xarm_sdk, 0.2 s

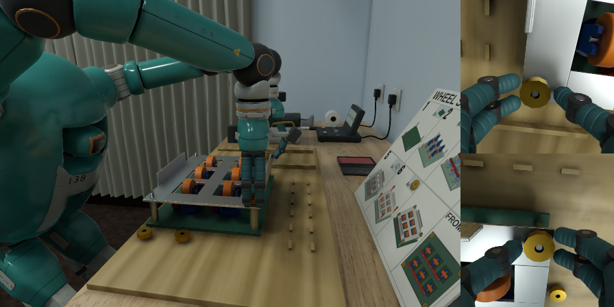R 602 -135 845, -1 0 -100, 13 -99 0, 29, tips 0 -23 145, 12 24 146, -12 23 146. L 601 143 846, 0 0 -100, -100 -9 0, 31, tips 0 24 145, 12 -24 147, -12 -23 146. Base. Camera 680 -649 1083, -22 93 -29, 98 22 -4
right.set_servo_cartesian([602.5, -134.5, 844.8, 179.8, 0.7, 7.5])
right.set_gripper_position(194)
right.move_thumb(0.0, -22.7, 145.4)
right.move_index(11.5, 23.6, 146.3)
right.move_middle(-11.5, 22.8, 146.0)
left.set_servo_cartesian([600.8, 143.4, 845.9, -179.9, -0.2, -84.9])
left.set_gripper_position(208)
left.move_thumb(0.0, 24.3, 145.2)
left.move_index(11.5, -23.9, 146.8)
left.move_middle(-11.5, -23.2, 146.5)
base.move(0.0, 0.0, 0.0)

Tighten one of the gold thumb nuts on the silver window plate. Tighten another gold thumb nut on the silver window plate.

right.set_servo_cartesian([602.1, -134.2, 845.0, 179.8, 0.7, 37.2])
right.set_gripper_position(214)
right.move_thumb(0.0, -24.5, 145.4)
right.move_index(11.5, 24.6, 146.3)
right.move_middle(-11.5, 23.9, 146.0)
left.set_servo_cartesian([601.2, 142.8, 846.0, -179.8, -0.7, -55.4])
left.set_gripper_position(217)
left.move_thumb(0.0, 24.6, 145.2)
left.move_index(11.5, -23.4, 146.7)
left.move_middle(-11.5, -23.6, 146.4)
base.move(0.1, 0.1, 0.0)
